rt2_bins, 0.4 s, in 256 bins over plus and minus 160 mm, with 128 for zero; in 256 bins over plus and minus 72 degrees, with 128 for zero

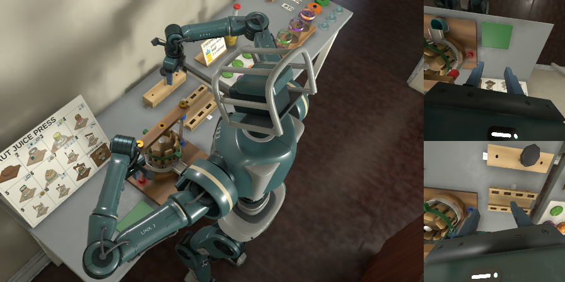R 505 -198 248, -1 0 -100, 34 -94 0, 68. L 291 280 285, 1 0 -100, 12 99 0, 46. Base. Camera -175 659 1395, 26 -50 -82, -80 -59 11

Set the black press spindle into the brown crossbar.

0 185 82 88 128 128 184 98 128 128 128 128 128 128 149 128 128 128
